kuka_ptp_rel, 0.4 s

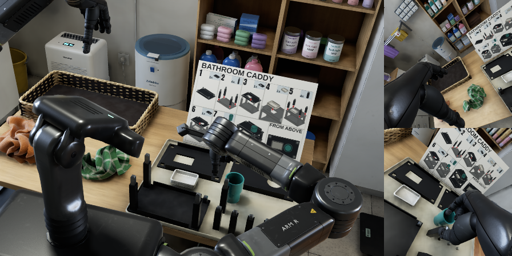R joints 95 47 -89 111 59 -78 71, 515 -178 173, 1 1 -100, 100 -7 1, 18, tips 15 24 125, 15 70 126, 6 44 74, -10 40 66, -21 39 59. L joints 129 28 -74 74 86 -105 45, 489 153 524, 0 0 -100, -100 0 0, 96, tips 15 12 123, 21 -106 124, 4 -106 125, -13 -107 122, -28 -104 102. Torso joints 310. Base. Camera -421 -273 996, 79 15 -59, 23 -97 6

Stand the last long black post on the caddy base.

R: PTP_REL {A1 -1.91, A2 3.72, A3 -0.25, A4 0.62, A5 -1.13, A6 2.48, A7 -2.46}
R: GRIP(17.4)
L: PTP_REL {A1 -0.03, A2 -0.06, A3 -0.04, A4 -0.17, A5 -0.04, A6 0.05, A7 -0.11}
